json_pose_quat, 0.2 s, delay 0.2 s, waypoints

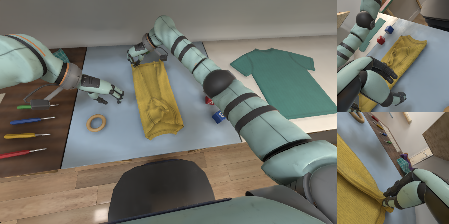R 661 70 34, 14 27 -95, -12 96 26, 0, tips 12 29 106, 20 40 105, 3 41 107. L 434 140 92, 1 0 -100, -4 100 0, 30, tips 13 -18 104, 17 -61 105, 4 -61 105. Base. Head -9 49. Camera 220 -10 438, 40 -10 -91, -14 -99 5
{"right": {"position": [0.661, 0.070, 0.034], "rotation": [0.078, -0.052, 0.987, 0.134], "gripper": 0.000, "thumb": [0.012, 0.029, 0.106], "index": [0.020, 0.040, 0.105], "middle": [0.003, 0.041, 0.107]}, "left": {"position": [0.434, 0.140, 0.092], "rotation": [0.004, -0.022, 1.000, 0.002], "gripper": 0.030, "thumb": [0.013, -0.018, 0.104], "index": [0.017, -0.061, 0.105], "middle": [0.004, -0.061, 0.105]}, "base": [0.000, 0.000, 0.000], "head": [-0.150, 0.849]}

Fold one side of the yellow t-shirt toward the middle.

{"right": {"position": [0.660, 0.078, 0.034], "rotation": [0.078, -0.053, 0.987, 0.132], "gripper": 0.001, "thumb": [0.014, 0.048, 0.100], "index": [0.017, 0.032, 0.102], "middle": [0.004, 0.034, 0.103]}, "left": {"rotation": [0.002, -0.021, 1.000, 0.005], "index": [0.018, -0.062, 0.105]}}
